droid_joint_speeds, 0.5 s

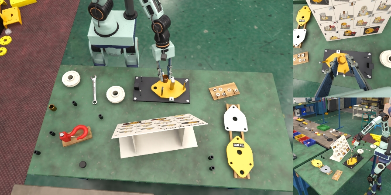R joints -75 17 -22 121 -14 26 47, 353 358 202, 35 13 -93, 33 -94 -1, 31. Torso joints 433. Base. Camera 919 313 1096, -44 -4 -90, -6 100 -2

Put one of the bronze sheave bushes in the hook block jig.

[-0.15, 0.22, 0.04, -0.09, -0.02, -0.08, 0.24, 0.82, 0.000, 0.000, 0.000, 0.000]
